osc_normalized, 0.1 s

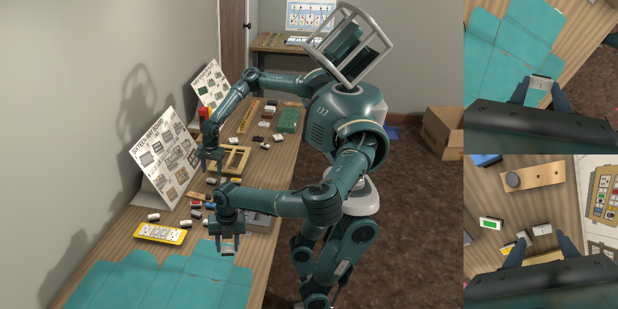R 495 -216 73, 0 0 -100, 92 -39 0, 60. L 447 309 140, 0 0 -100, -100 0 0, 44. Base. Camera 467 1213 1047, -4 -85 -53, -100 5 -2

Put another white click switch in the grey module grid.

[0.005, -0.005, -0.026, 0.000, 0.000, -0.007, -0.09, 0.000, 0.000, 0.000, 0.000, 0.000, 0.000, 0.45, 0.000, 0.000, 0.000]
